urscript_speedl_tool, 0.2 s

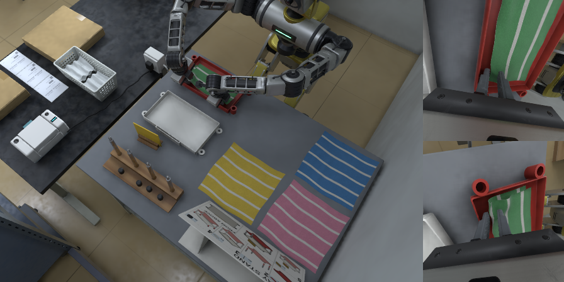R -110 1205 925, 20 94 28, 56 -34 76, 18. L 44 1206 812, 20 94 28, 56 -34 76, 18. Base. Camera 1236, -1 89 45, 100 1 0

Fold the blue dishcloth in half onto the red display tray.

speedl(in_tool([-0.001, -0.003, -0.058, 0.00, 0.00, 0.00]), a=5) # right
rq_move(214) # right
speedl(in_tool([0.000, 0.001, -0.057, 0.00, 0.00, 0.00]), a=5) # left
rq_move(212) # left
set_base([0.000, 0.000, 0.00])
